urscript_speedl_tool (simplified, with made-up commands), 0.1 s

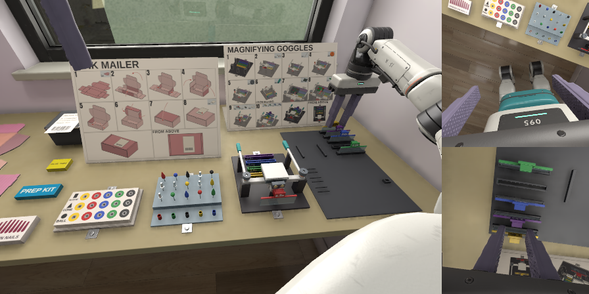R 404 372 573, 0 100 1, -100 0 -9, 36. L -151 29 96, 0 100 0, 84 0 55, 128. Base. Head -33 40. Camera 415, 0 64 77, 100 0 0

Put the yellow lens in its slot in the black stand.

right: speedl(in_tool([0.002, -0.003, -0.003, 0.00, 0.00, 0.00]), a=5)
right: rq_move(254)
left: speedl(in_tool([0.000, 0.000, 0.000, 0.00, 0.00, 0.00]), a=5)
left: rq_move(0)
set_base([0.000, 0.000, 0.00])
set_head([0.00, 0.00])
